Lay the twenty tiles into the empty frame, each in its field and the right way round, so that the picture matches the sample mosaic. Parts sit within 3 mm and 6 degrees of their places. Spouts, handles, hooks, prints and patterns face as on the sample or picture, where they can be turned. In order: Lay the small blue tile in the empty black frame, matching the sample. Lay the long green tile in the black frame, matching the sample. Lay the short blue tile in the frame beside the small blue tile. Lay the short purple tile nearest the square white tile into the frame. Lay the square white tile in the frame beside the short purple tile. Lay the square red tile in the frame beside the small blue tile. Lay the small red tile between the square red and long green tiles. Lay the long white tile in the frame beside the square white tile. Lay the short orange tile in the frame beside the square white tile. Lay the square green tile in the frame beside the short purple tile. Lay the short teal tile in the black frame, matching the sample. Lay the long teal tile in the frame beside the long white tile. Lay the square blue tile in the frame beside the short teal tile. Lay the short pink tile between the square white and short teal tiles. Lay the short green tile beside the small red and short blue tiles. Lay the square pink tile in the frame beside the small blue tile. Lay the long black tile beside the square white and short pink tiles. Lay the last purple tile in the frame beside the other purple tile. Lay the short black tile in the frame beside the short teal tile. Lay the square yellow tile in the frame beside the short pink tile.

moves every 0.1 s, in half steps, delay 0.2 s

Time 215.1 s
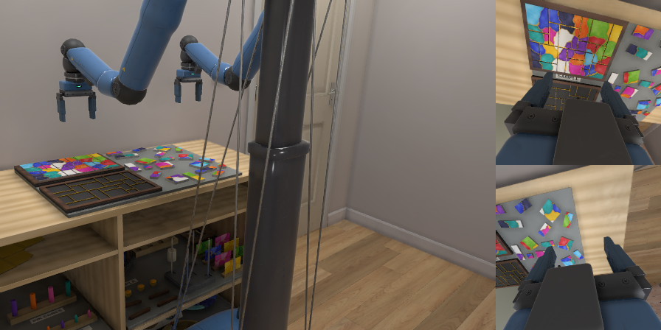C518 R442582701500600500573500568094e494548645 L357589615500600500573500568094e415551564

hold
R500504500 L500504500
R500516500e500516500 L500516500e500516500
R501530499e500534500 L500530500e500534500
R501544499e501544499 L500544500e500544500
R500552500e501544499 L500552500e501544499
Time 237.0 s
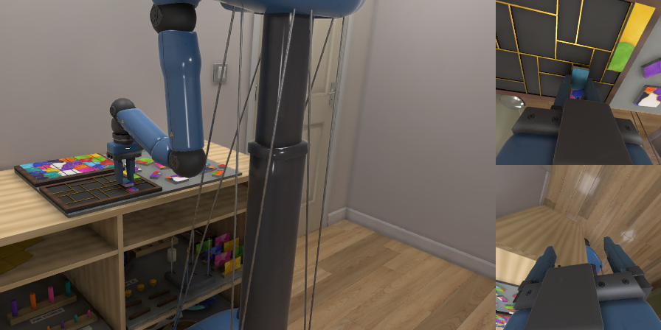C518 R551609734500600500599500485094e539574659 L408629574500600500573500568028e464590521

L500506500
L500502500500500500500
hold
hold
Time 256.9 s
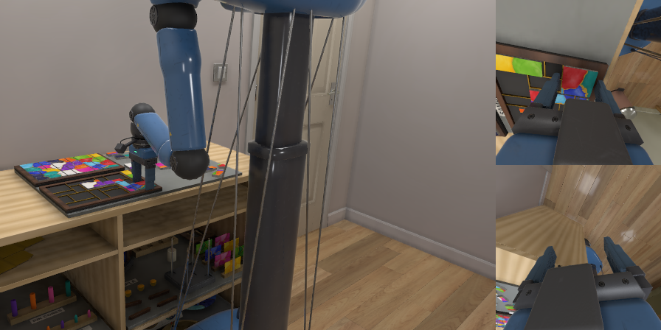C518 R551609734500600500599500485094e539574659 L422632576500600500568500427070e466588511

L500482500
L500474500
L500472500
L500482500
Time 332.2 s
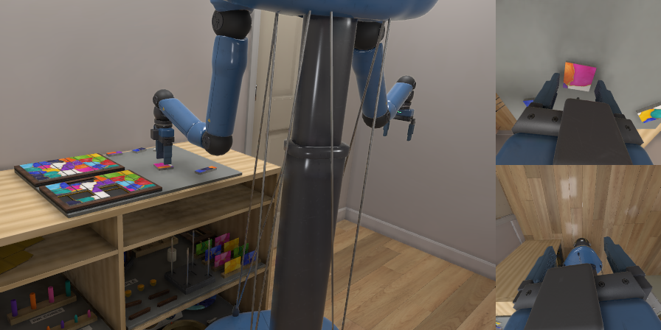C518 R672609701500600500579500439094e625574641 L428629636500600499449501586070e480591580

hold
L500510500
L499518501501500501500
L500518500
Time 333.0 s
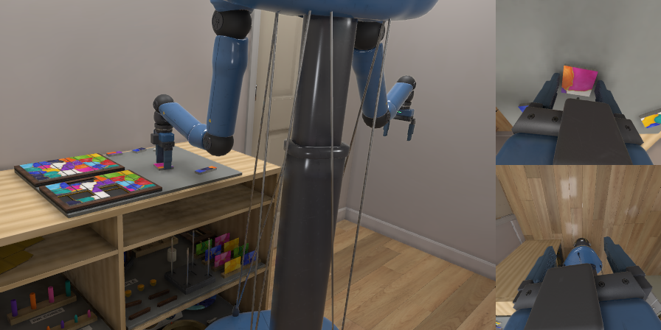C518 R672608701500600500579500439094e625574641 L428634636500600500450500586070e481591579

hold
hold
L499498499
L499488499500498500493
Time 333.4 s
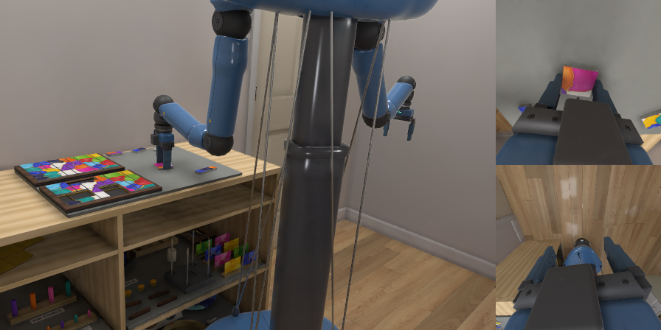C518 R672608701500600500579500439094e625574641 L428634636500600500450500587060e481591579

L500478497500500500504
L499474490500510500500
L495472480500522500500
L489474463500540500500
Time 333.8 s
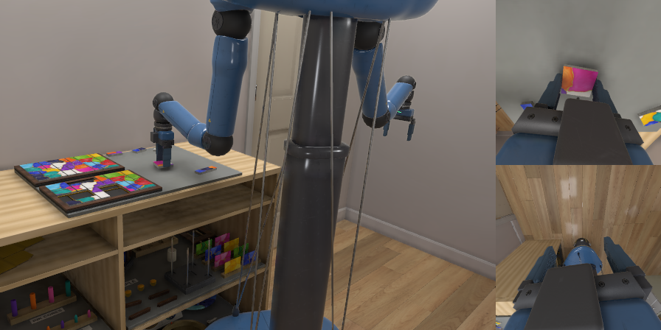C518 R672608701500600500579500439094e625574641 L428631635500600500451500587060e481591579

L484480446500560500500
L477488430500576500500
L473494420499588501500
L475496416499592501500
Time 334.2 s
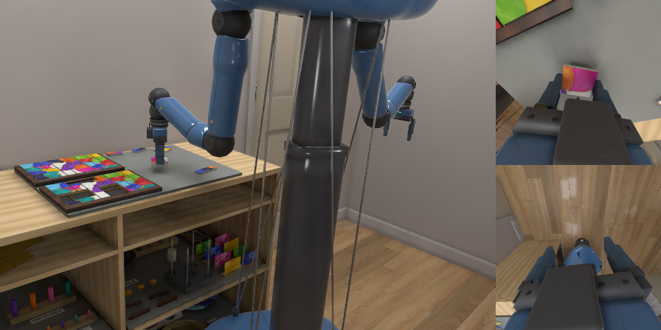C518 R672608701500600500579500439094e625574641 L425626626500600500485500599060e482591577

L476498418499592501500
L475500419499590501500
L475500419497590500500
L475500419497590500500
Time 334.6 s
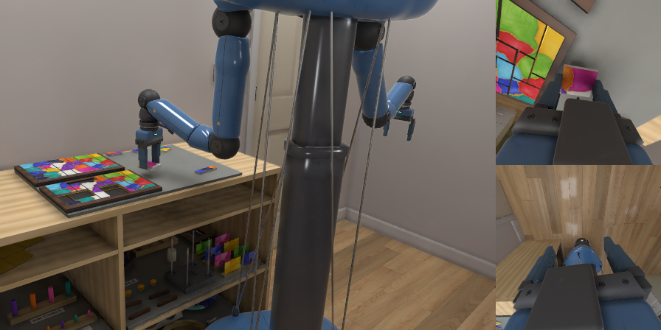C518 R672608701500600500579500439094e625574641 L419626608500600501551499586060e486592573

L475498419499590501500
L475498419499590501500
L475498419499590501500
L473500420499590501500
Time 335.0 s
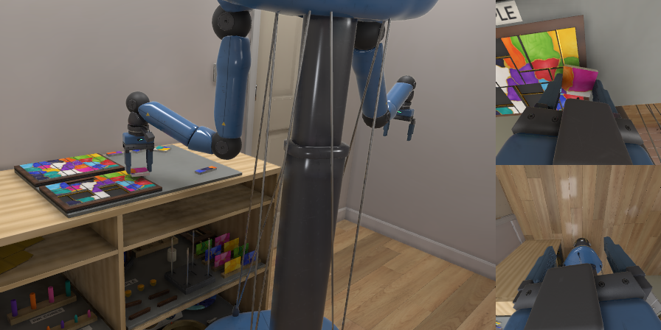C518 R672608701500600500579500439094e625574641 L414626591500600501594500535060e488592572

L473500420497590500500
L473502420497588500500
L476502426500582500500
L480502436500570500500
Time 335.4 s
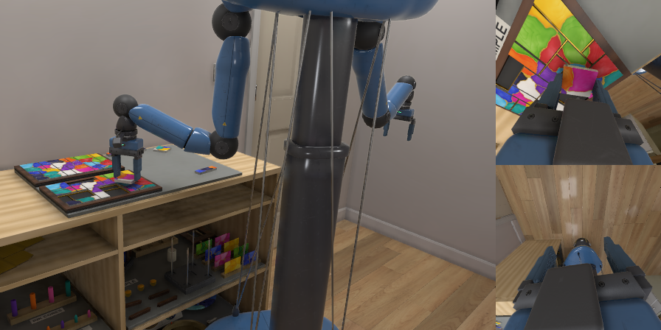C518 R672608701500600500579500439094e625574641 L408626573500600500595500469060e485592572

L485502453499552501500
L491504473499532501500
L496506487499516501500
L499508496
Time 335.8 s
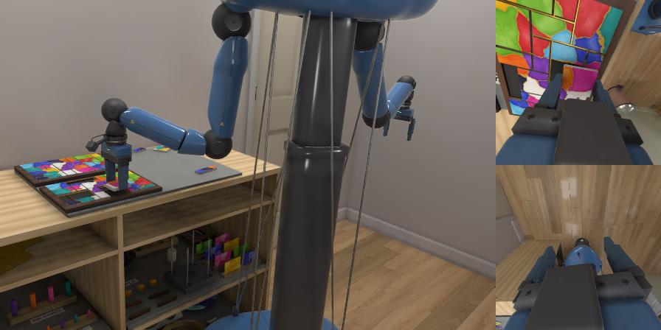C518 R672608701500600500579500439094e625574641 L404627561500600501571501430060e481591571

L500506500
hold
hold
L500506500
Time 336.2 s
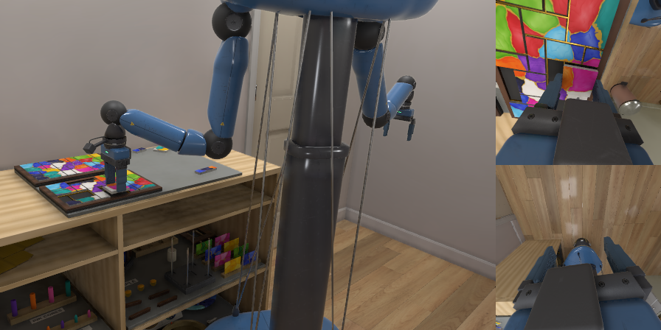C518 R672608701500600500579500439094e625574641 L404629560499600500568501426060e481591571

L501514501
L501514501
L501512499499500499510
hold
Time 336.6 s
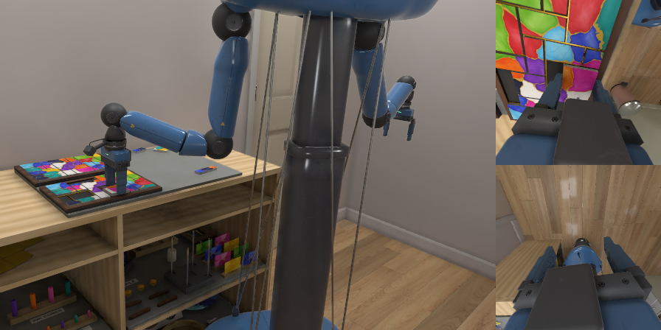C518 R672608701500600500579500439094e625574641 L404631560499600500568501427060e481592571

L500502500
hold
hold
L500492500
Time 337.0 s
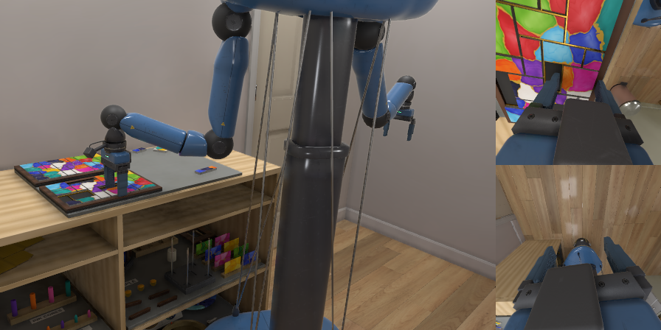C518 R672608701500600500579500439094e625574641 L404632560500600500568500427070e481592571

L501484501
L504480510
L511480523501498499469
L522482543
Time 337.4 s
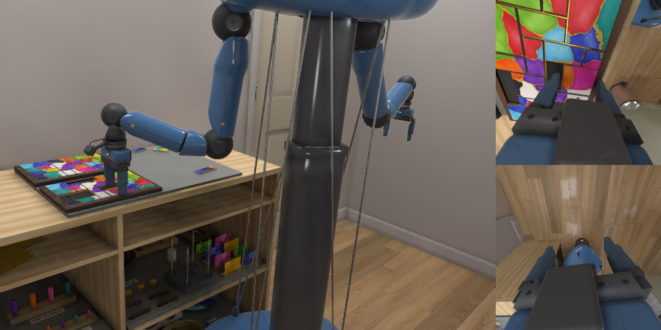C518 R672608701500600500579500439094e625574641 L404630560500600500568500427070e481591571

L533486563500498500500
L542492584500496500500
L549496600
L552498606500496500500
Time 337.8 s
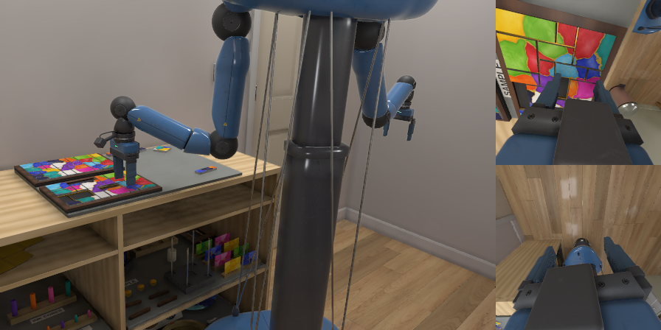C518 R672608701500600500579500439094e625574641 L410626571500600499569500428058e485592572

L553500604501496501500
L552500603503496500500
L553500601501496499500
L565500596501496499500
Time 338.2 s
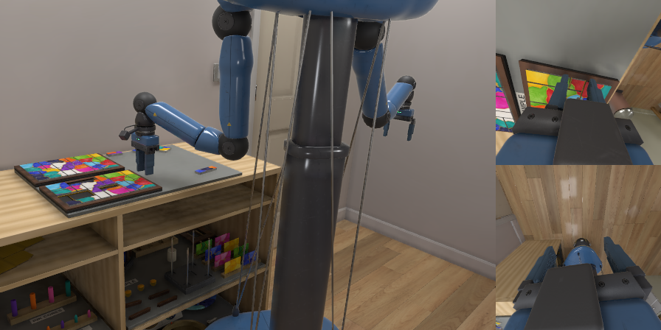C518 R672609701500600500579500439094e625574641 L421626594499600499571500430039e493592570

L579500585501496499500
L591500571501496499500
L599500563503496500500
L604502556504496499500
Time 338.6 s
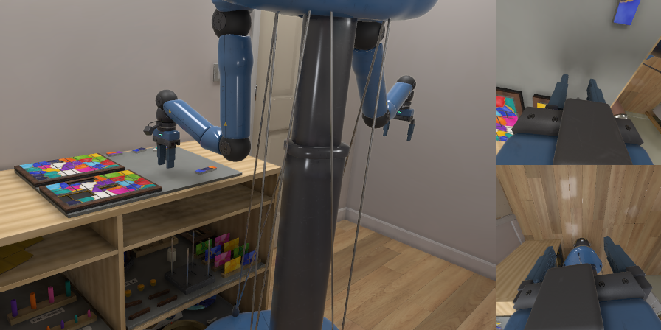C518 R672608701500600500579500439094e625574641 L436626614499600499573500432039e495591566

L602504551503496497500
L588508545501496499500
L574510540501496499500
L552512528
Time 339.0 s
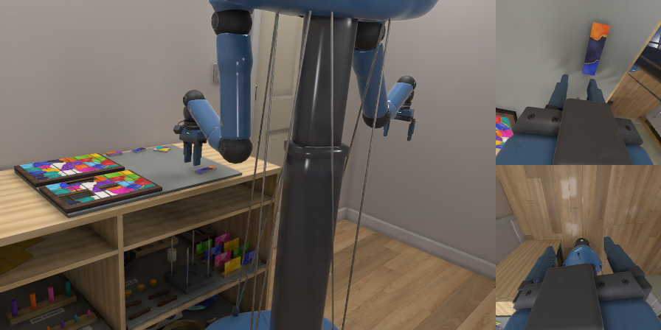C518 R672608701500600500579500439094e625574641 L458626626499600500575500434039e495590559

L531512518
L514512509
L504510501
L500506500
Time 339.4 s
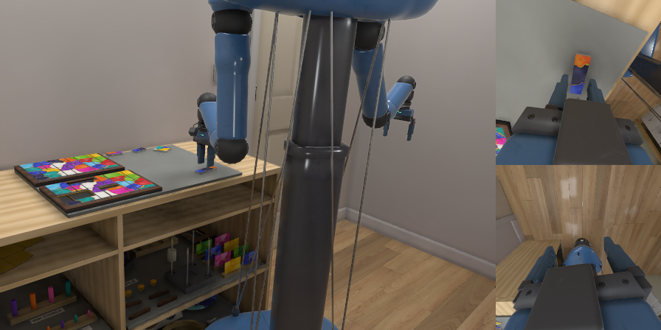C518 R672609701500600500579500439094e625574641 L468629631499600500576501435039e492590557

hold
hold
hold
L500508500
L500518497
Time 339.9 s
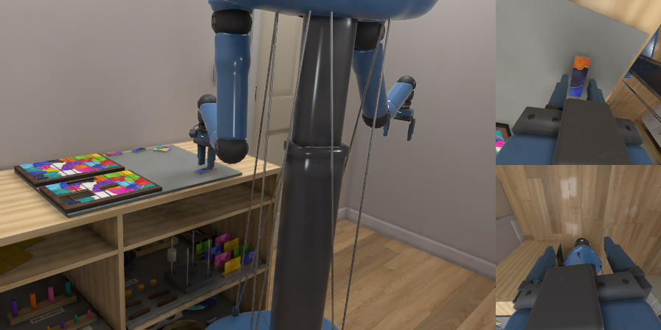C518 R672608701500600500579500439094e625574641 L468630631500600500576500435039e492590557

L500518497
L499512499499500499484
L499506501
hold
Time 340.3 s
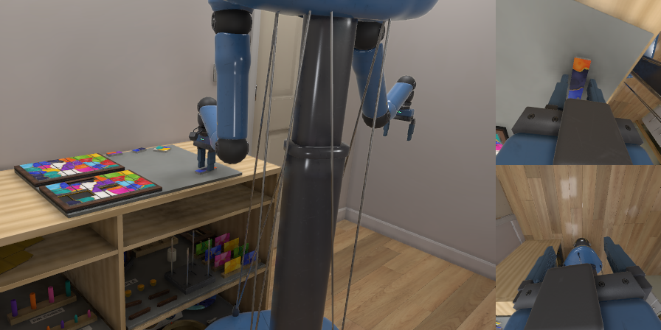C518 R672608701500600500579500439094e625574641 L468633631500600500576500435039e492590556

hold
hold
hold
L501498499
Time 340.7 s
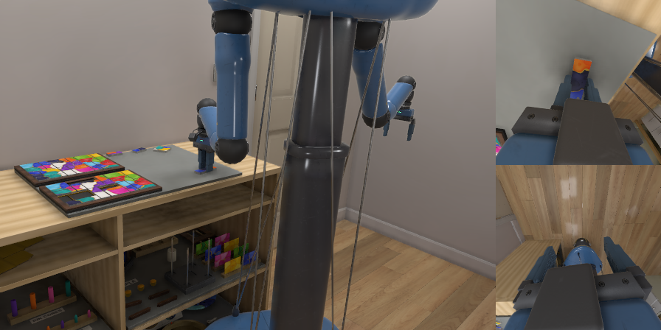C518 R672608701500600500579500439094e625574641 L468634631500600500576500435028e492590557

L501488499500500500493
L499478499501500501504
L489474494
L476474487
L451476475
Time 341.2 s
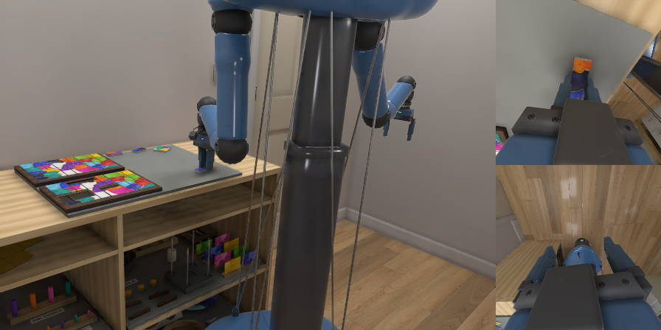C518 R672608701500600500579500439094e625574641 L468632631500600500576500435028e492590557

L429480463499502499500
L408488453500504500500
L391494444499504501500
L384498440499504501500
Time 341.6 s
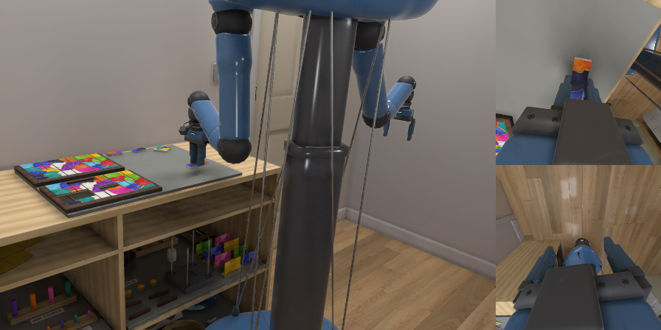C518 R672609701500600500579500439094e625574641 L458627626501600500576500435028e495590558

L384498437499504501500
L384498437497504503500
L385498436497504503500
L385500436500504503500
